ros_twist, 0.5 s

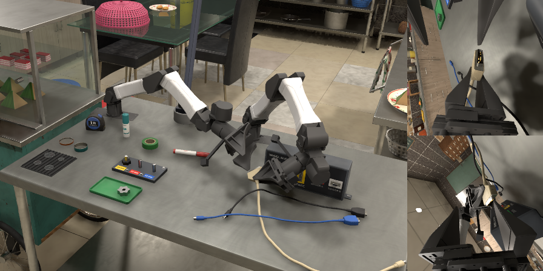R 412 340 101, 58 81 -8, -39 19 -90, 75. L 442 393 64, 31 -72 -63, -41 50 -76, 15. Camera 1704 572 887, -85 -24 -47, -29 96 3

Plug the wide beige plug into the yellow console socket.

right_twist: {linear: {x: -0.018, y: 0.020, z: 0.027}, angular: {x: -0.25, y: -0.42, z: 0.24}}
right_gripper: {position: 0.075}
left_twist: {linear: {x: -0.002, y: 0.058, z: -0.019}, angular: {x: 0.66, y: -0.06, z: -0.27}}
left_gripper: {position: 0.005}
